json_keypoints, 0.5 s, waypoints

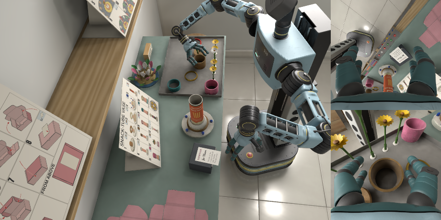R 351 -331 70, -45 70 -56, 84 55 0, 92, tips 18 -54 131, 19 54 131, -19 54 131, -19 -54 131. L 369 428 297, 0 0 -100, 96 28 0, 112, tips 19 66 131, 19 -66 131, -19 -66 131, -19 66 131. Base. Camera 643 913 1362, 0 -58 -81, -97 20 -14
{"right": {"points": [405.5, -415.0, 137.2, 304.2, -362.1, 70.3, 398.1, -300.8, 70.6], "thumb": [18.5, -54.4, 131.1], "index": [18.6, 53.9, 131.2], "middle": [-18.6, 53.8, 131.2], "ring": [-18.6, -53.8, 131.3]}, "left": {"points": [368.9, 428.4, 417.1, 431.9, 446.6, 297.0, 305.3, 410.3, 297.2], "thumb": [18.6, 66.1, 131.0], "index": [18.6, -66.1, 131.0], "middle": [-18.6, -66.1, 131.0], "ring": [-18.6, 66.1, 131.0]}, "base": [0.0, 0.0, 0.000]}

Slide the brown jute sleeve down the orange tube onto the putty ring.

{"right": {"points": [405.6, -414.7, 136.9, 314.3, -355.6, 69.7, 388.7, -307.0, 70.0], "thumb": [18.5, -43.9, 131.2], "index": [18.6, 41.9, 131.2], "middle": [-18.6, 42.9, 131.4], "ring": [-18.6, -42.8, 131.3]}, "left": {"points": [368.9, 428.5, 417.0, 431.9, 446.7, 296.9, 305.3, 410.4, 297.2]}, "base": [0.1, 0.2, 0.000]}
